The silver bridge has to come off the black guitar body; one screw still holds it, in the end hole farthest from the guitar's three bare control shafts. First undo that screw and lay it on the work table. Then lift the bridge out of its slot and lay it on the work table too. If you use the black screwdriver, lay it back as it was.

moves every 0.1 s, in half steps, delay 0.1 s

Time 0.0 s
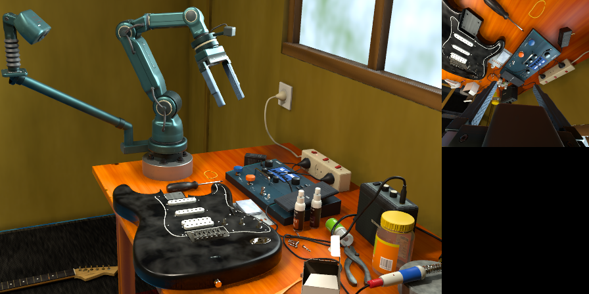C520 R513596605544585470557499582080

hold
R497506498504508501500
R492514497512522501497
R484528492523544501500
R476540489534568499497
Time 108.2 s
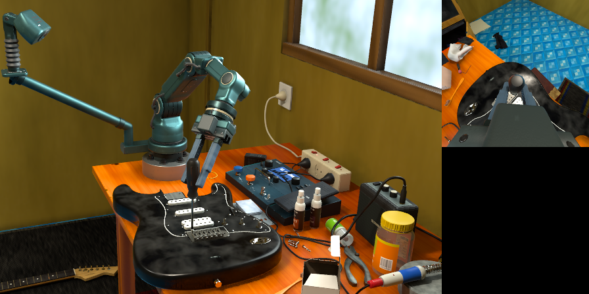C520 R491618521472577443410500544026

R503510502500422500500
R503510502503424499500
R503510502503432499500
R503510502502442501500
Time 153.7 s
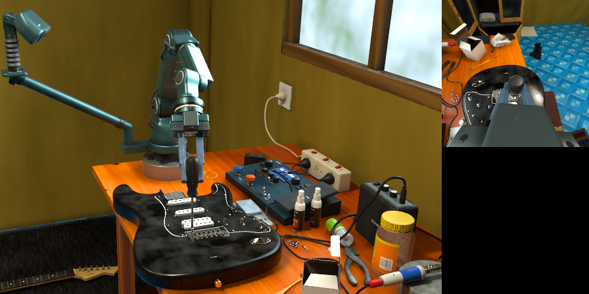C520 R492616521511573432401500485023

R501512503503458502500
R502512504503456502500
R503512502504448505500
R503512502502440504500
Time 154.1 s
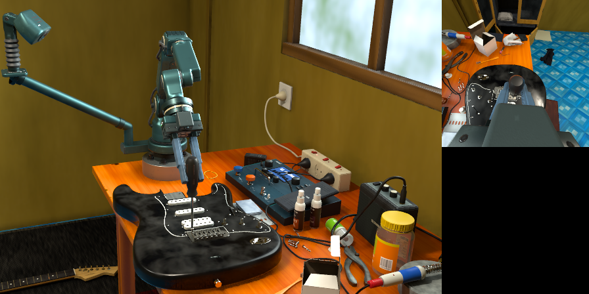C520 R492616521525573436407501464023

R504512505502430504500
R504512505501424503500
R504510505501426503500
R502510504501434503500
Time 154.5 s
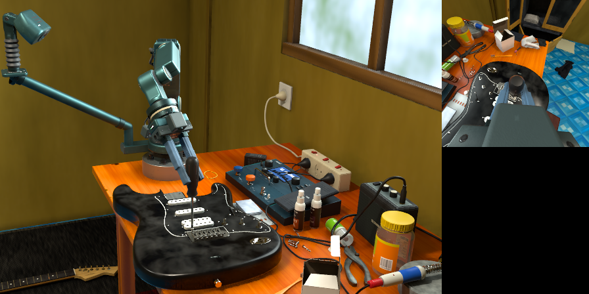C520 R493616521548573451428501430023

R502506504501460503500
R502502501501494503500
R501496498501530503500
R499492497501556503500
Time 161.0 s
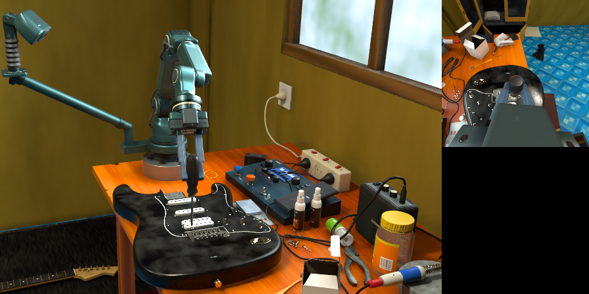C520 R492614520511574433401500484023

R497500501498556499500
R496498499498568499500
R494498498498576499500
R493498500498578499500
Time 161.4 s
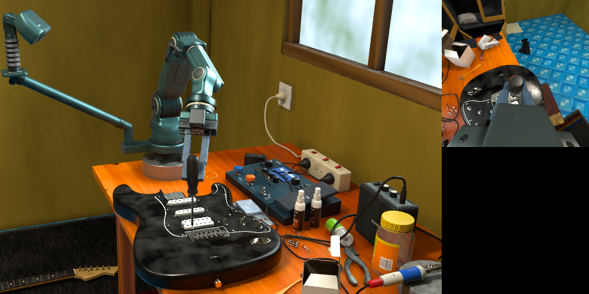C520 R492615520487574434402499519023

R494500501497572501500
R498500503497560501500
R498500503498538499500
hold
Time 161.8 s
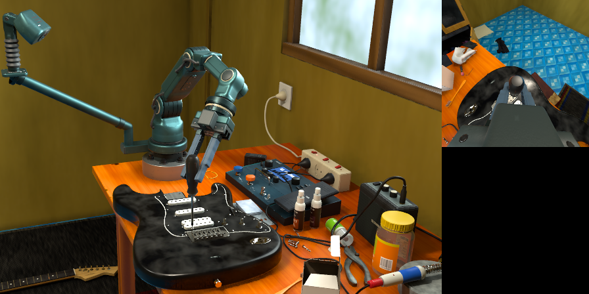C520 R491615520462573443417500555023

R499500502500506500500
hold
hold
hold
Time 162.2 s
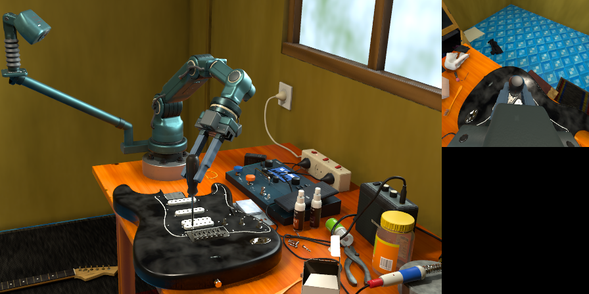C520 R491615521460573445419500559023

hold
R500504500
R500510500
R500516500499496502500
R500514500499478502500
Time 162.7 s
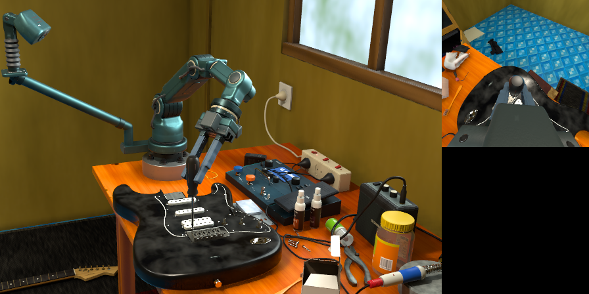C520 R491615521460573445419500559023

R504510501500456500500
R504510501501436498500
R505510503501426498500
R505512503503422499500
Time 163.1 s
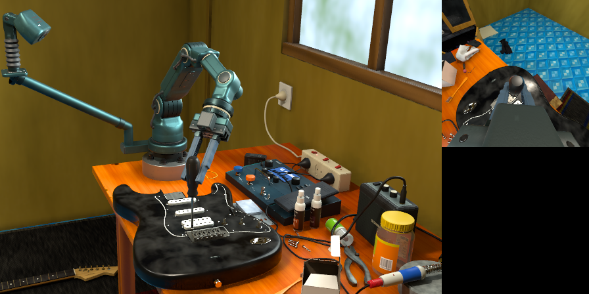C520 R491616520474572436408500538023

R505512503503426499500
R505512503504436501500
R502512504504446501500
R502512504504456501500
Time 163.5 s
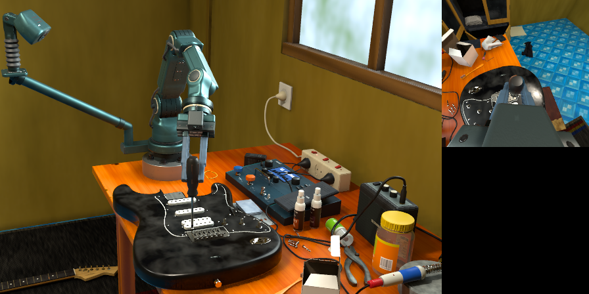C520 R492616520503572431400500496023

R499512504504460501500
R499512504503464502500
R501512506503462502500
R502512504503460502500
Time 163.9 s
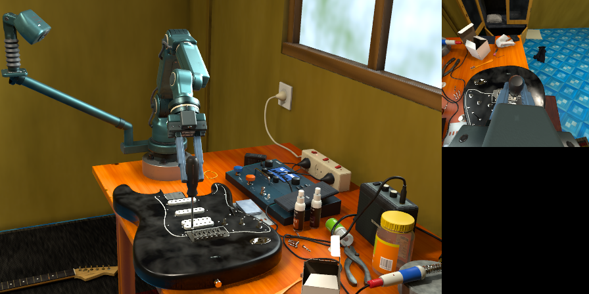C520 R492616521518571432403501475023

R502512504505456503500
R502512504505450503500
R502512504504442505500
R504512505502432504500
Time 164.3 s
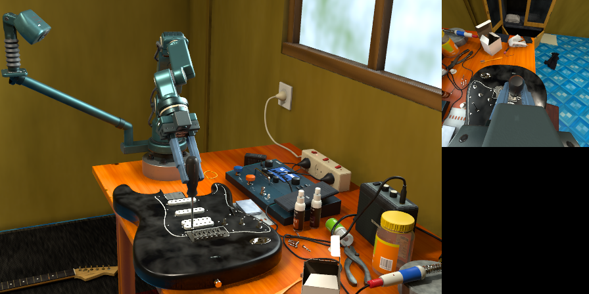C520 R492616521532572438411501455023

R504512505502424504500
R503510507501424503500
R501510506501432503500
R502508504501458503500
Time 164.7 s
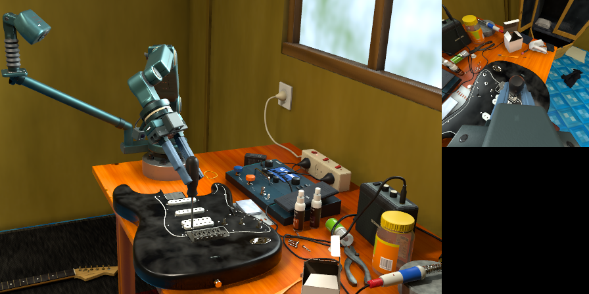C520 R493616521555572458439500421023

R503502499501490503500
R502498497502528504500
R501492496501554503500
R498490496501570503500
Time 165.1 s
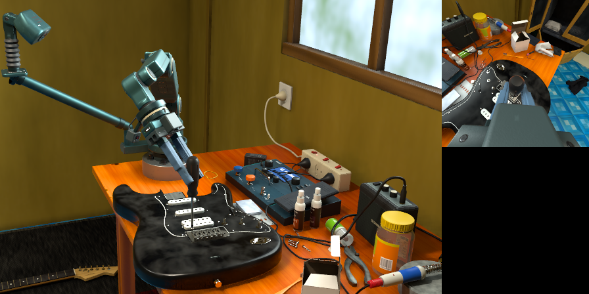C520 R493615521554573457438500422023

R494492498500574500500
R496496499500570500500
R496498499500560500500
R498496499498550499500
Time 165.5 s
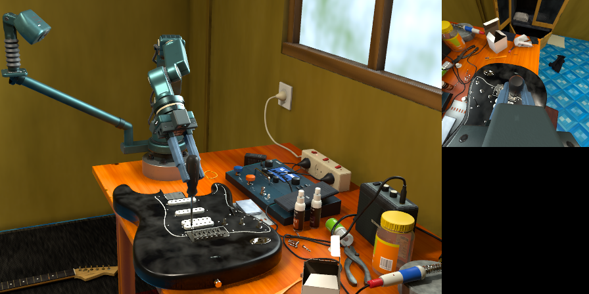C520 R492615520529573439410499456023

R498496499498544499500
R498498499498540499500
R498500499500538500500
R498498499498538499500
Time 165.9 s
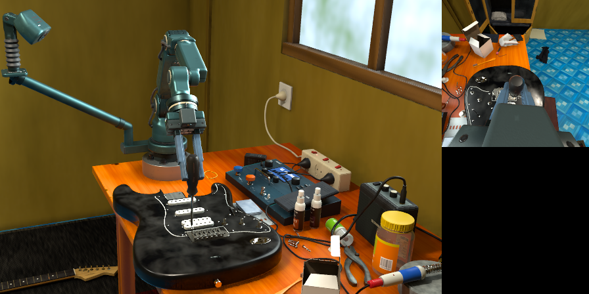C520 R492614520516573434403499476023

R498498499498540499500
R497498501498546499500
R496500499500556500500
R496498499498568499500
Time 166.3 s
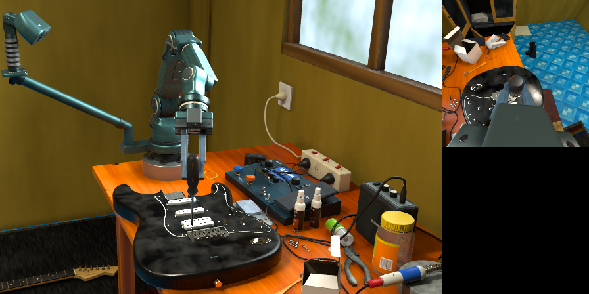C520 R492614520500573432400499499023

R494498498498578499500
R494498501498578499500
R494500501498574499500
R496500502498560499500
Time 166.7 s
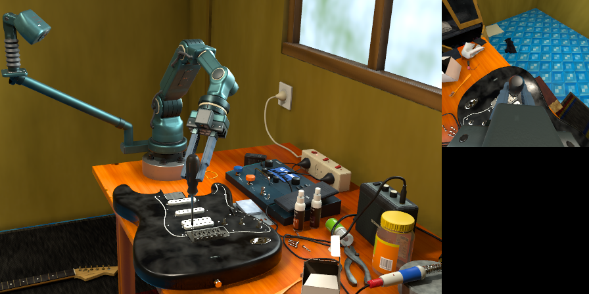C520 R491614520469573439410500545023

R498502503498538499500
R499500502500518500500
R499500502
hold
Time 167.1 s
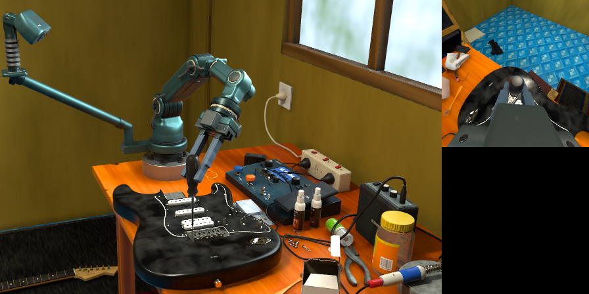C520 R491614521460573445419500559023

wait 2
R500500500
R500502500499500502500
R499510502
R500516500499496502500
R502514501500480500500
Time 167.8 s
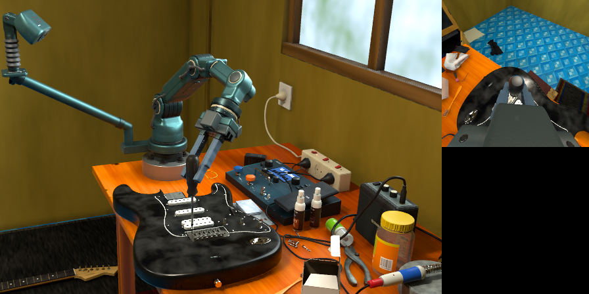C520 R491615521459572444419500559023

R504510501500458500500
R504510501500438500500
R505510503501426498500
R505512503503422499500
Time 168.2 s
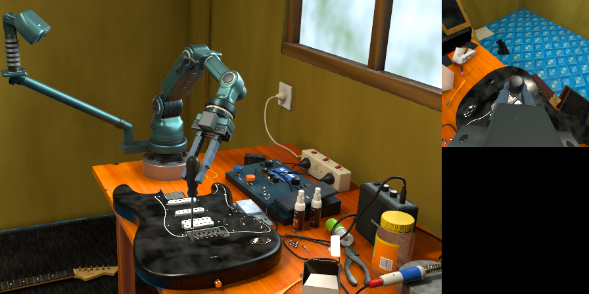C520 R491615521473571436408500539023

R505512503504424501500
R504512505504434501500
R502512504504446501500
R501512506504456501500
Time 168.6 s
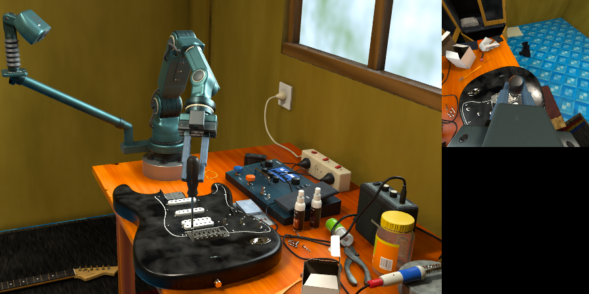C520 R492615520501571430400500499023

R501512506504462501500
R501512506503464502500
R501512506503464502500
R502512504505462503500
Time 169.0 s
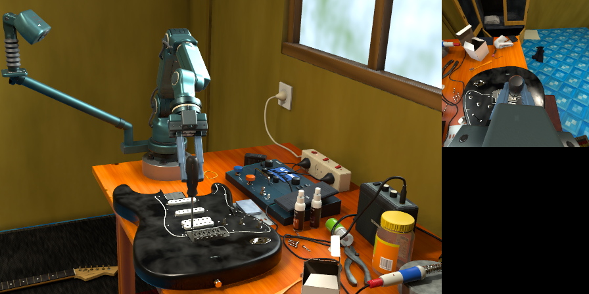C520 R492615521515571431402501480023

R502512504505458503500
R502512504505450503500
R502512504505442503500
R504512505504432505500
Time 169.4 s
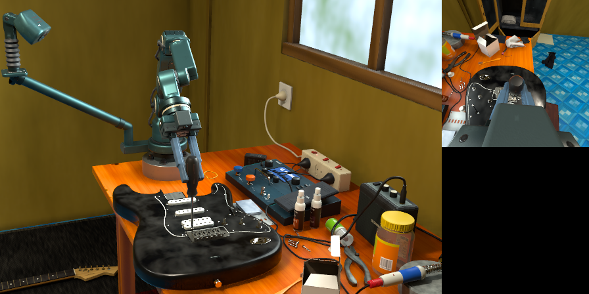C520 R492615521529571436409501459023

R504512505502424504500
R503512507502424504500
R501510506501430503500
R502508504
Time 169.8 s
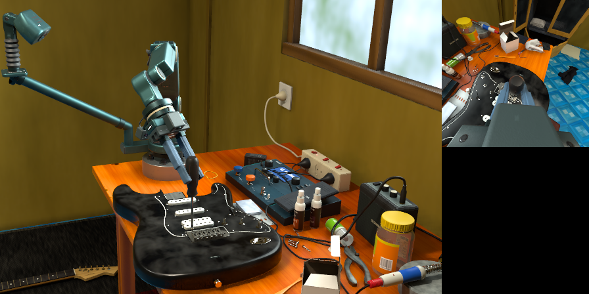C520 R493615521553571454434500425023

R503504502501486503500
R504498498502524504500
R501492496502552504500
R498490496502568501500
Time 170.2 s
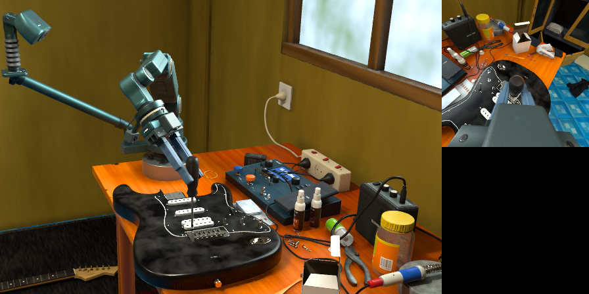C520 R493615521556572459441500419023

R494492498500574500500
R494496498500570500500
R496498499500562500500
R497498498500552500500
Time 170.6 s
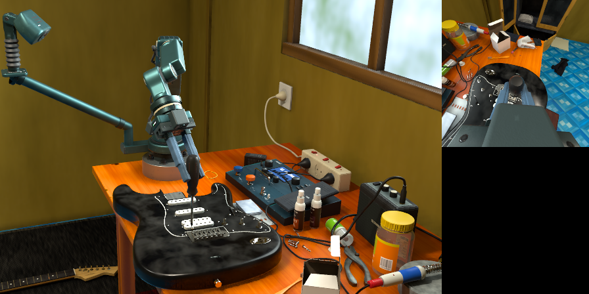C520 R493614520533573440412500452023

R498498499498544499500
R498498499498540499500
R498498499498536499500
R498498499498536499500
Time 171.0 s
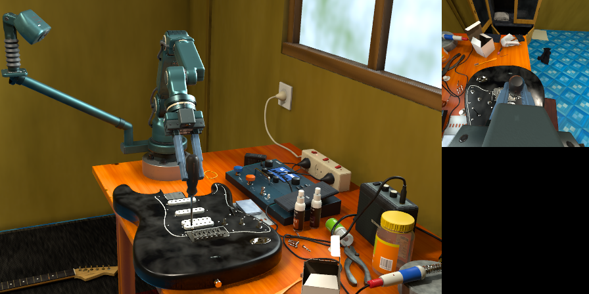C520 R492614520518573434404500473023

R498498499498538499500
R497500501500546500500
R497500501500556500500
R496498499498566499500
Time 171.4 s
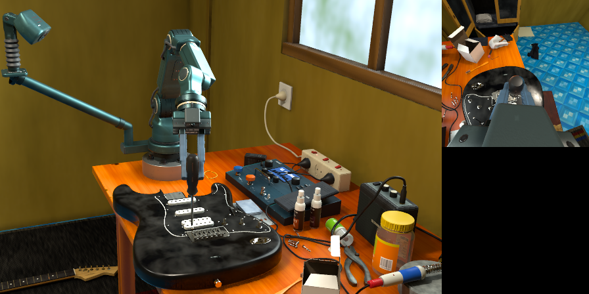C520 R492614520504573431400500494023

R494496498498576499500
R493496500498578499500
R494498501498576499500
R495500504498564499500
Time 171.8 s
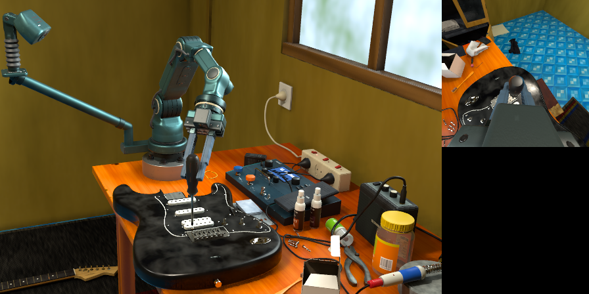C520 R491614520473573437408500538023

R498502503498542499500
hold
R502500501500506500500
R500500500
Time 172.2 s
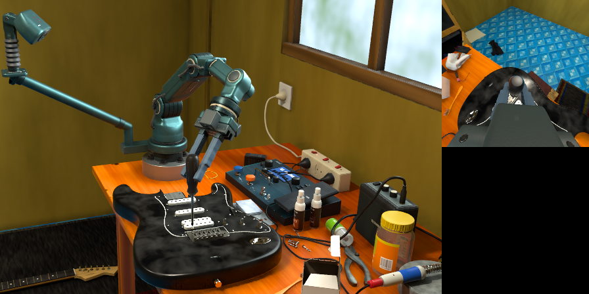C520 R491614521460572444419501559023

hold
hold
R500502500
R499504502499500502500
R499510502
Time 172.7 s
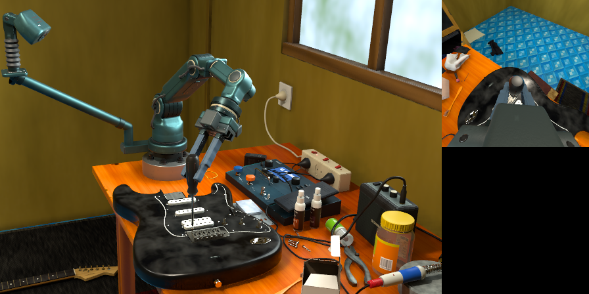C520 R491614521459572444419500559023

R500514500499496502500
R503512499500478500500
R504510501500458500500
R504510501500438500500
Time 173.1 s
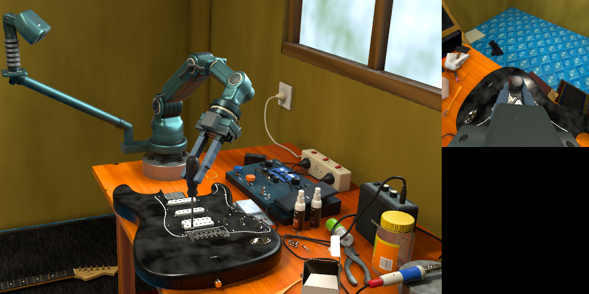C520 R491615521462572441416500554023

R505512503503426499500
R505512503503422499500
R504512505504424501500
R504512505504434501500
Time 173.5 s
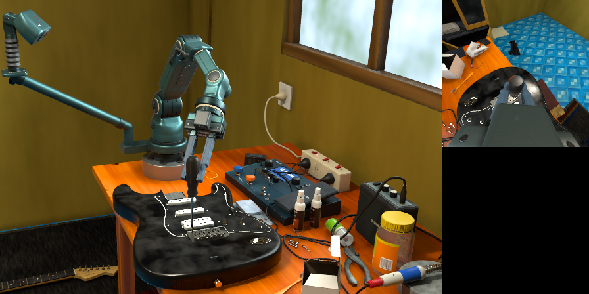C520 R491615520488571431402500518023

R502512504504446501500
R501512506504456501500
R501512506503462502500
R501512506503464502500
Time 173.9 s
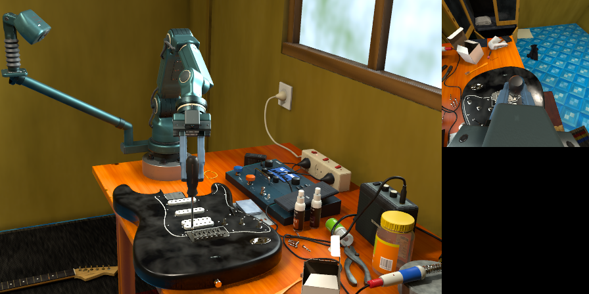C520 R492615520510571430401501487023

R501512506505464503500
R499512504505462503500
R502512504505458503500
R502514504505452503500
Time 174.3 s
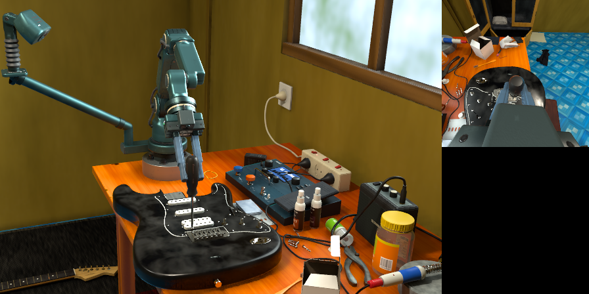C520 R492615521523570433405501468023

R502512504505444503500
R504512505504432505500
R504512505502422504500
R503512507502422504500
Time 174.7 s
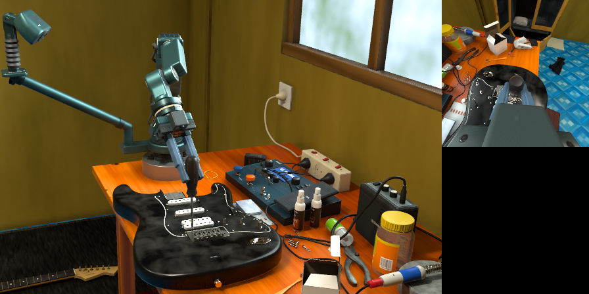C520 R493615521542571443419501441023

R501512506501428503500
R502508504
R503504502502486504500
R504498498502522504500
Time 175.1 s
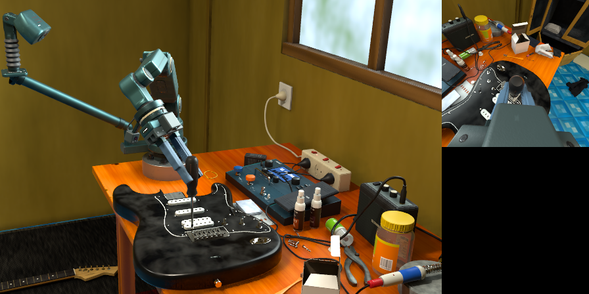C520 R493615521559571461445500417023

R502492497502548504500
R498492496501564503500
R495492497500570500500
R494496498500568500500
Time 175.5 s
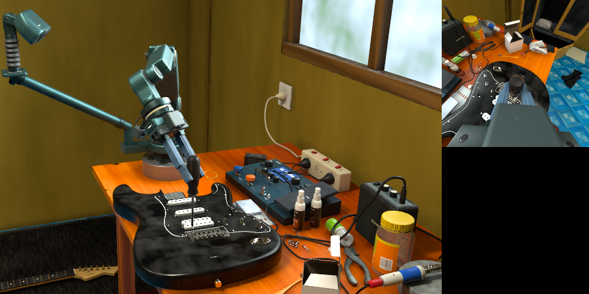C520 R493614520548572451429500430023

R496498499500560500500
R498498499500550500500
R498498499498542499500
R498496499498536499500
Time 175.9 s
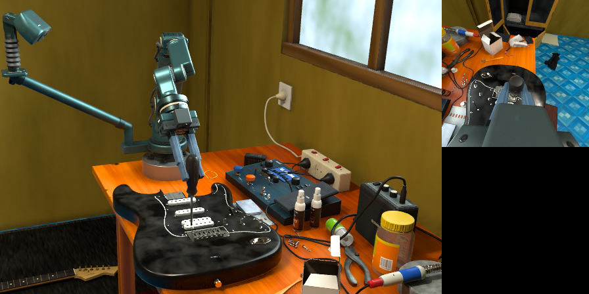C520 R492614520526573436408500462023

R498498499498534499500
R498498499500532500500
R498500499500532500500
R497500501500534500500
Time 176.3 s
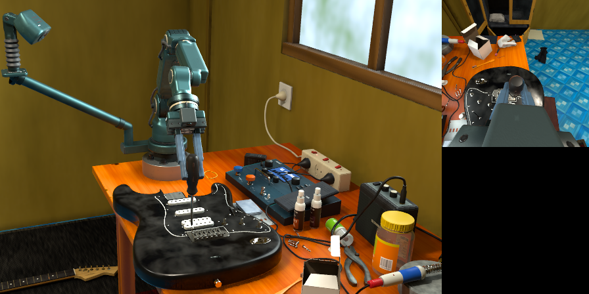C520 R492614520515572432402500478023

R497500501498538499500
R497500501498546499500
R496500499498556499500
R496498499498566499500
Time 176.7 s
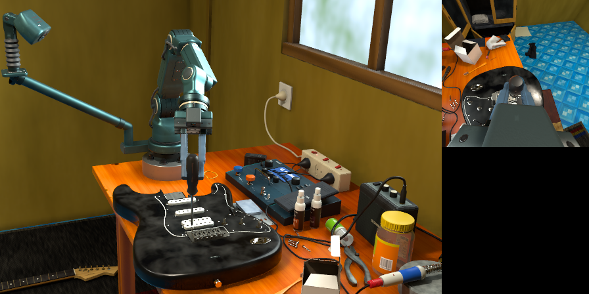C520 R492614520498572431400499502023

R494496498498574499500
R494496501498574499500
R494498501498572499500
R497502505500556500500
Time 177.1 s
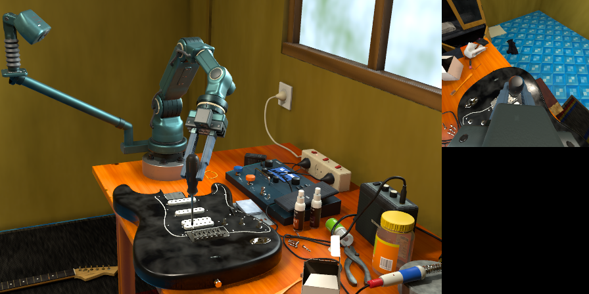C520 R491614520471572437409500541023

R498502503500534500500
hold
hold
hold
